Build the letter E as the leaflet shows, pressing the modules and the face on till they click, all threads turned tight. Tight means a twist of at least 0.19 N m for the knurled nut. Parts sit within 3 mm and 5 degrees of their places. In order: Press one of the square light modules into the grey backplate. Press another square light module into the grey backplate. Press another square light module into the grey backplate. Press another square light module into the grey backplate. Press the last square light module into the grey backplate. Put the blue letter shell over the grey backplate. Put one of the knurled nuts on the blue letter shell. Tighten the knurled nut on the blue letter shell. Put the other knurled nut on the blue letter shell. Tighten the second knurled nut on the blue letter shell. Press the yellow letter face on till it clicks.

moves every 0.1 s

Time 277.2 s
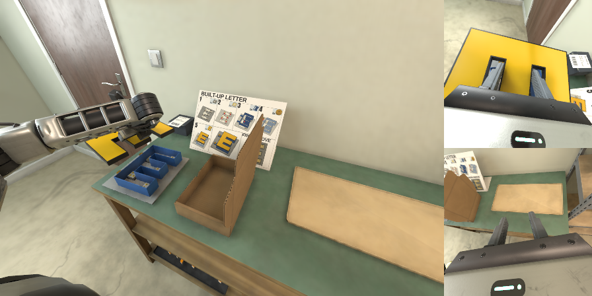C537 R612525238511564576599500485044e606553161 L421577371440565547562499579058e396546302 E523537

L503547516500487500500e525519519
L503547516500487500500e526514519
L502548514500487500500e528511519
L501544511500489500500e525510515
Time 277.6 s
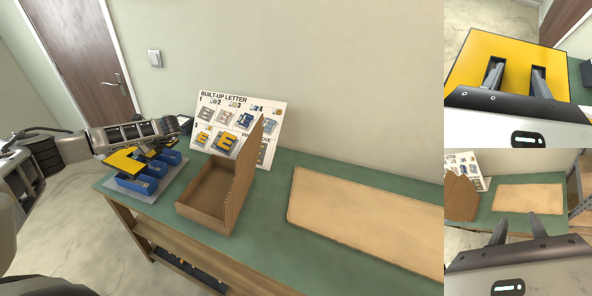C537 R612525238511564576599500485044e606553161 L422601378430564532542500591058e407552311 E523537

L501540506500491500500e521508511
L501529503e514505507
L501517501500498499500
L500507500500499499500
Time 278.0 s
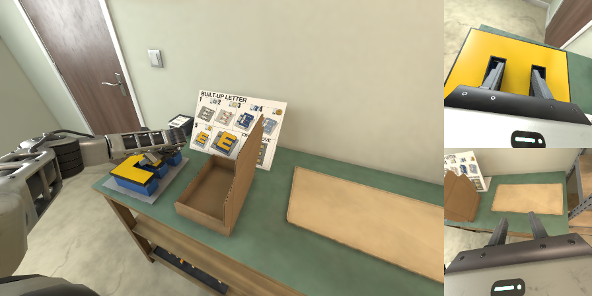C537 R612525238511564576599500485044e606553161 L422612379429565527536500593058e414555314 E523537

hold
L500499500
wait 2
L501502500500500501500
L502504500
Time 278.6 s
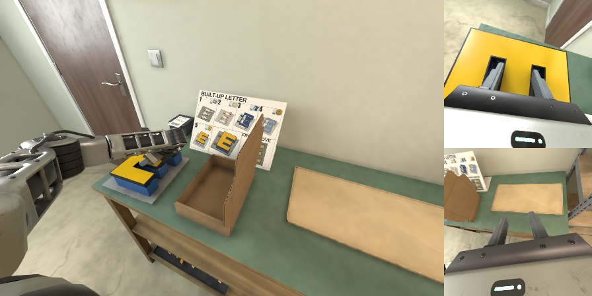C537 R612525238511564576599500485044e606553161 L422613379428564527536500593058e414556314 E523537

L502505500
L501504500
L500504500
L500504500
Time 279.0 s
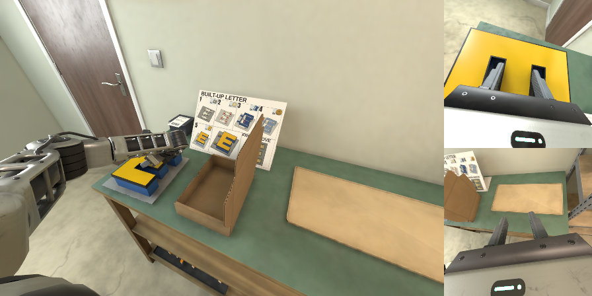C537 R612525238511564576599500485044e606553161 L422615379428564527536500593058e415557314 E523537

L500505500
L500506500
L500506500
L500506500
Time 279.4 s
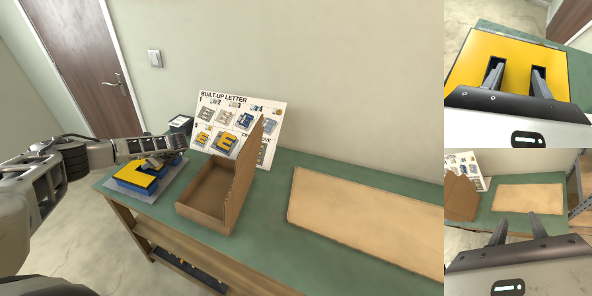C537 R612525238511564576599500485044e606553161 L423617379428564527536500593058e416558314 E523537

L500507500
L500510500
L500514500
L500516500
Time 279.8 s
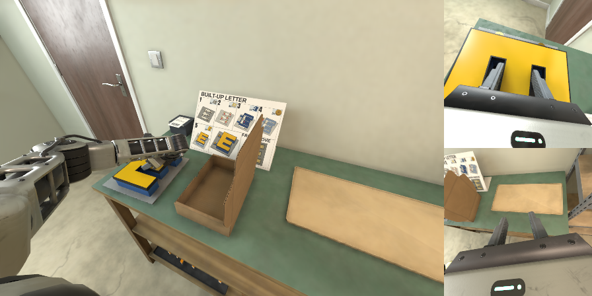C537 R612526238511564576599500485044e606553162 L422618380428563528536500593059e416559315 E523537

L500516500
L500515500
L500508500
L500501500
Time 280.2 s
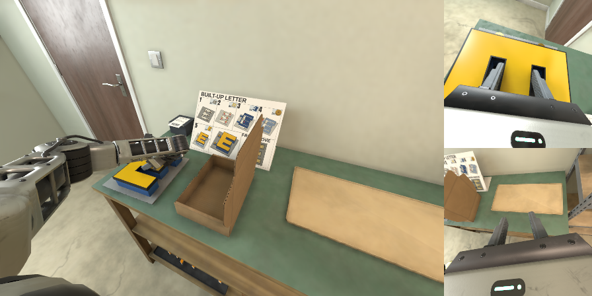C537 R612526238511564576599500485044e606553161 L422618380427562528535500594058e417559315 E523537

L500500500
L500499500
hold
hold
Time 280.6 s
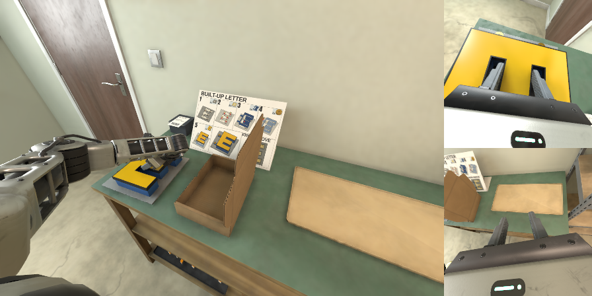C537 R612525238511564576599500485044e606553161 L423618379428563528535500594058e416558314 E523537

L500500500499500499512
hold
hold
L500500500
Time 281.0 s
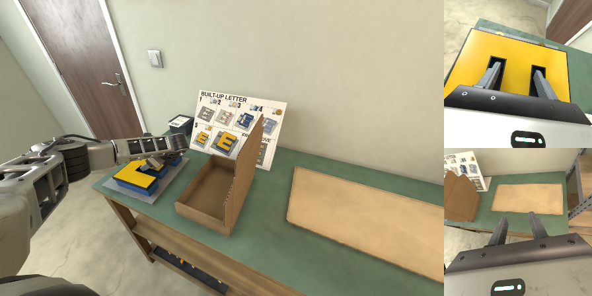C537 R612525238511564576599500485044e606553161 L422618379428564527535500594070e416558314 E523537

hold
hold
L500494500
L500485500
L500472500
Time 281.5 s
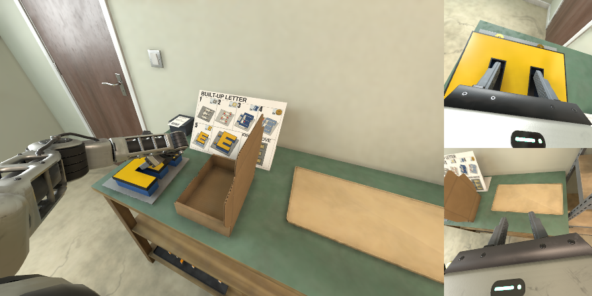C537 R612525238511564576599500485044e606553161 L422614379428564527536500593070e415557314 E523537

L500461500
L500453500e490476501
L500450500e492473502
L500451500e493473501
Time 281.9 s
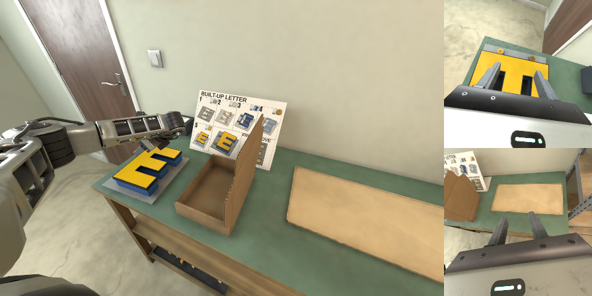C537 R612525238511564576599500485044e606553161 L423595379428564527536500593070e411548315 E523537

L499456500500500500500e495477501
L500468500e496481500
L500481500e498487500
L500491500e501493501
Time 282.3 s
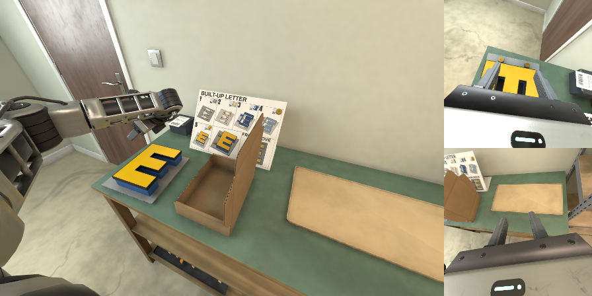C537 R612525238511564576599500485044e606552161 L423580379429564528536500593070e409538315 E523537

hold
hold
hold
hold
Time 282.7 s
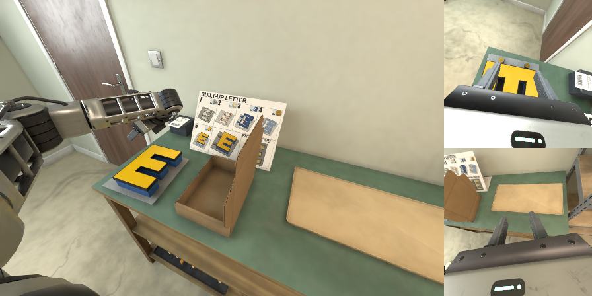C537 R612526238511564576599500485044e605553161 L422581379428564527536500593070e410539315 E523537

hold
hold
hold
hold
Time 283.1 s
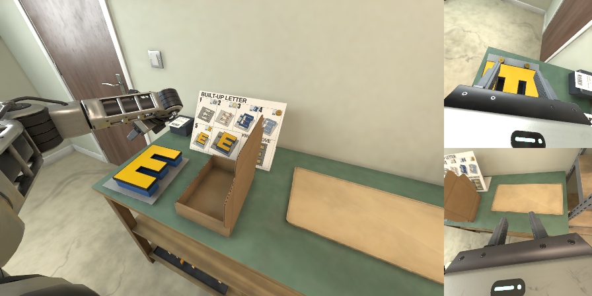C537 R612526238511564576599500485044e606553161 L423581379428564527536500593070e410539315 E523537

hold
hold
hold
hold
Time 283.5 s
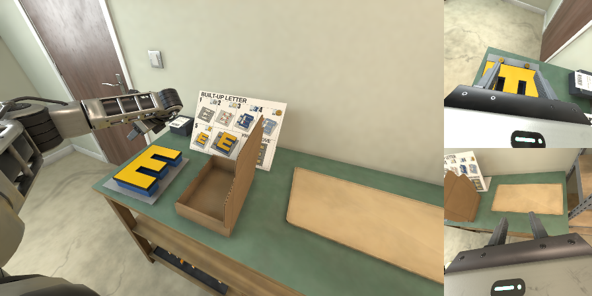C537 R612526238511564576599500485044e606553161 L423581379428564527536500593070e410539315 E523537

done
